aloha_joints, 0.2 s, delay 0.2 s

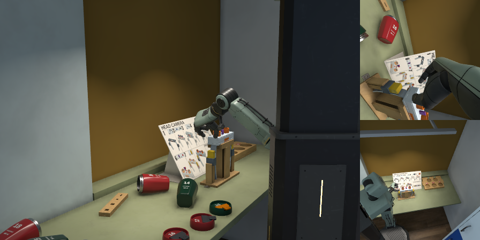R joints -60 -9 135 -27 -78 -30, 396 300 1017, 64 -24 -73, 37 93 1, 21, tips 19 28 148, 20 85 150, 8 52 90, -14 48 80. Torso joints 720. Base. Camera -1144 350 1327, 99 5 -16, 5 -100 -1
[-1.043, -0.154, 2.354, -0.477, -1.355, -0.517, 0.19, 0.019, 0.028, 0.148, 0.020, 0.085, 0.150, 0.008, 0.052, 0.090, -0.014, 0.048, 0.080, 0.720, 0.000, 0.000, 0.000]

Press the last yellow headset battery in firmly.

[-0.951, -0.127, 2.435, -0.198, -1.372, -0.820, 0.27, 0.019, 0.021, 0.148, 0.019, 0.091, 0.150, 0.008, 0.052, 0.090, -0.014, 0.048, 0.080, 0.720, 0.000, 0.000, 0.000]
